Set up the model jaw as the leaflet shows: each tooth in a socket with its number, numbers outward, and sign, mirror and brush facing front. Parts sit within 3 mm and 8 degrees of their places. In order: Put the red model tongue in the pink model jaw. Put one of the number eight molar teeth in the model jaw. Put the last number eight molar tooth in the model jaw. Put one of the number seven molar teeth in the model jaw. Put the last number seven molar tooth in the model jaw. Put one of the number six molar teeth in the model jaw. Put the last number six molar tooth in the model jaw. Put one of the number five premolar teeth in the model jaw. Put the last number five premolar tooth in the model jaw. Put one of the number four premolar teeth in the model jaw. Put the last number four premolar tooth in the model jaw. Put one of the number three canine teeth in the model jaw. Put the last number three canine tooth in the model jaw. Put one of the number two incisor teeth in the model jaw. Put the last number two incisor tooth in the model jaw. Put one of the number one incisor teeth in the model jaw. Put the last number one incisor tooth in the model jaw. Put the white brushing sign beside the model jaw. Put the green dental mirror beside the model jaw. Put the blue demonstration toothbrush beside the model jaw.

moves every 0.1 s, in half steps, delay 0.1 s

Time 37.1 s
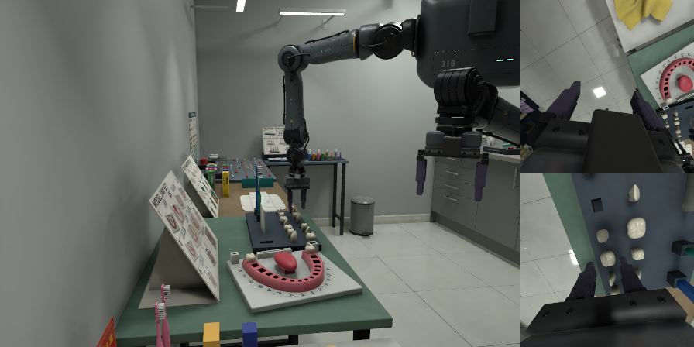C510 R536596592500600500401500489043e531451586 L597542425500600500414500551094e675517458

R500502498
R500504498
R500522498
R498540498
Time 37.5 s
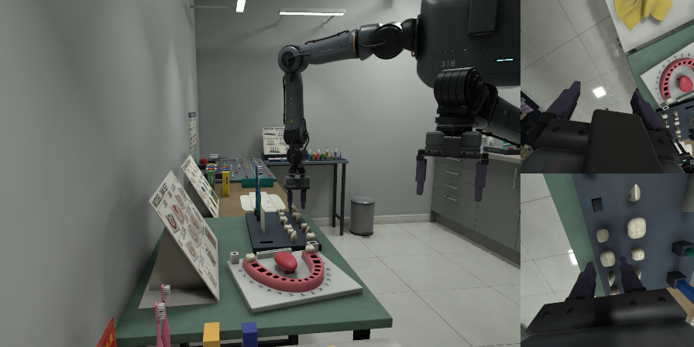C510 R535597592500600500401500489043e531453586 L597542425500600500414500550094e675517458

R500540498
R498530500500500500460
R496518501500500500460
R500508500500500500460
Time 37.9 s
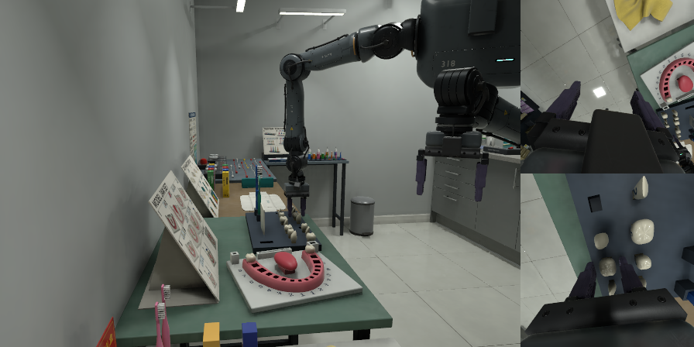C510 R535605592500600500401500489043e533460587 L597542425500600500414500551094e675517458

hold
hold
R498500500500500500471
hold
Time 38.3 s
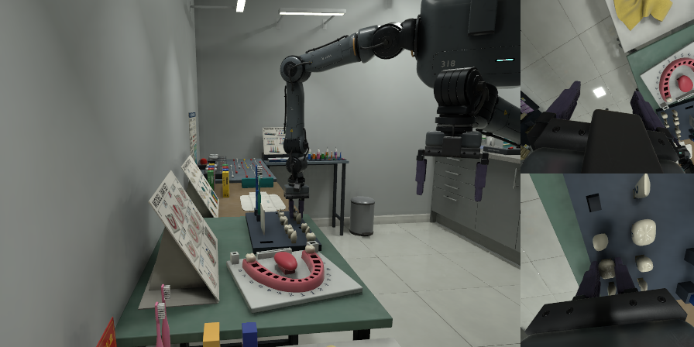C510 R535605592500600500401500489028e533460587 L597542425500600500414500551094e675517458

R500500500
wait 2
R500468500
R500434500
R498416500
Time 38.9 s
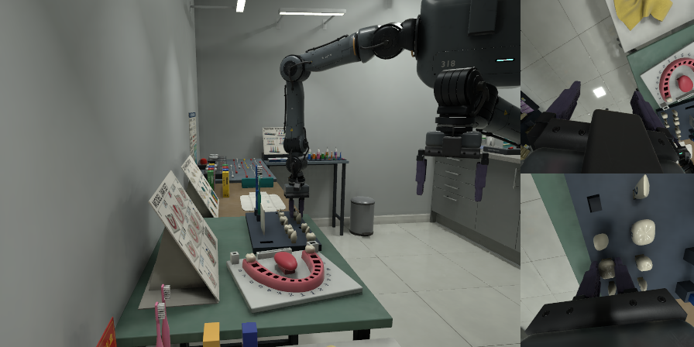C510 R535600591500600500401500489028e531453586 L597542425500600500414500550094e675517458

R501410496
R502406489
R502404483e498404482
R504404472e503404479
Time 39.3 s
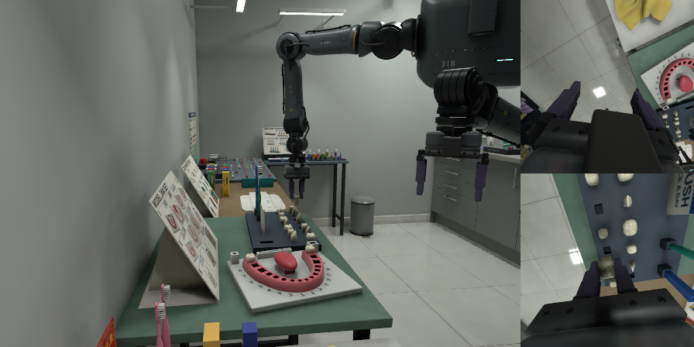C510 R535580590500600500401500489028e529432582 L597542425500600500414500550094e675517458

R506410462e509408475
R507422443500498500500e510420473
R510438426
R513460413
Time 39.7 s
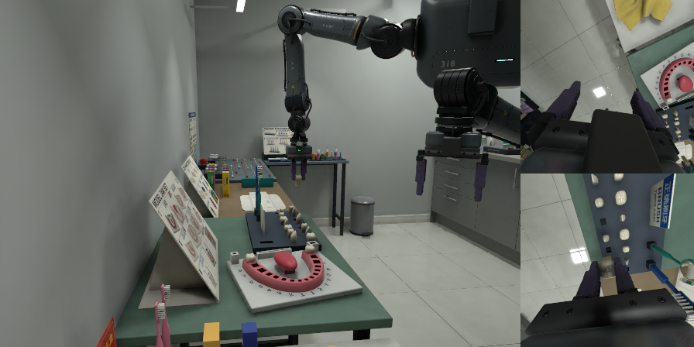C510 R537561580499600500401499488028e531414576 L597542425500600500414500551094e675517458

R513480405
R514492400
R514496398
R514498400500498500500
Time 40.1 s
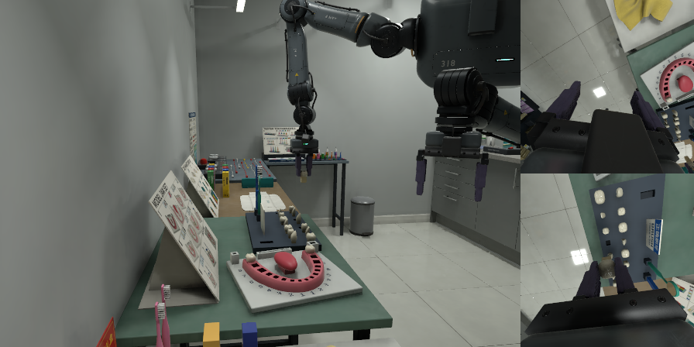C510 R540557558500600500401500488028e531414576 L597542425500600500414500551094e675517458

R512498401
R512498399
R512498399
R508498400500498500500
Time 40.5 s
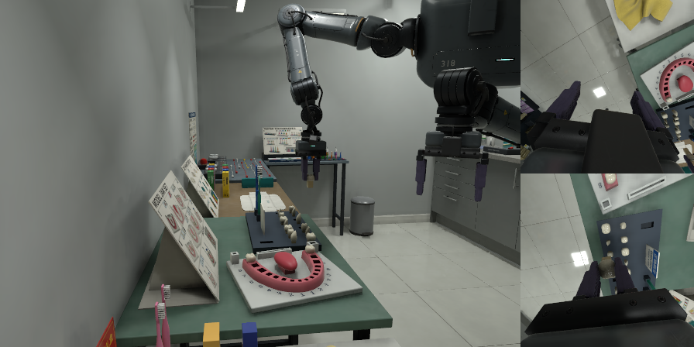C510 R542556535500600500401500487028e528428578 L597542425500600500414500551094e675517458

R502498399
R496496400
R490498404e514670478
R487506407e508638447
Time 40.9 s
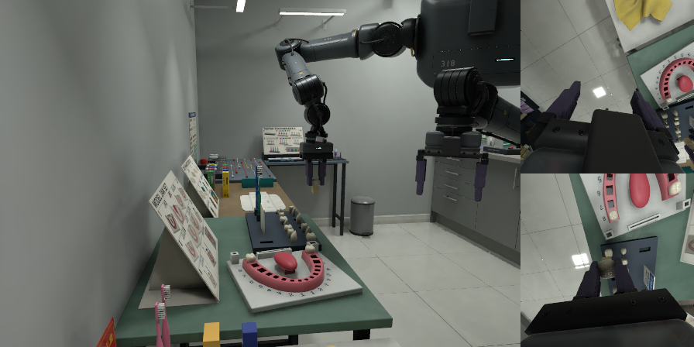C510 R542555513500600499401500487028e528461578 L597542425500600500414500551094e675517458

R486518411e500594426
R487544427500498500500e498558429
R489570445e499536441
R492590463e500528455
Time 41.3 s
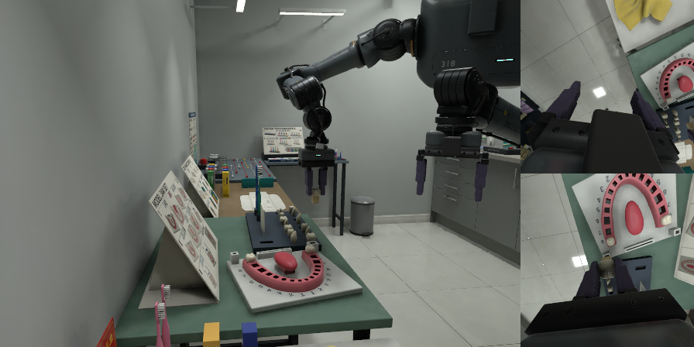C510 R539562495501600500401501486028e528477563 L597542425500600500414500550094e675517458

R495596477e507532468
R497600486
R497598495
R498584500498498502500
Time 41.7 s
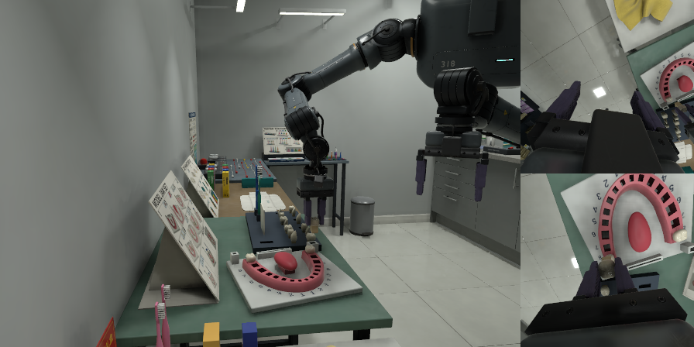C510 R538584489501600500401501486028e531486556 L597542425500600500414500551094e675517458

R498566502
R501536504500500500500
R501510504
hold
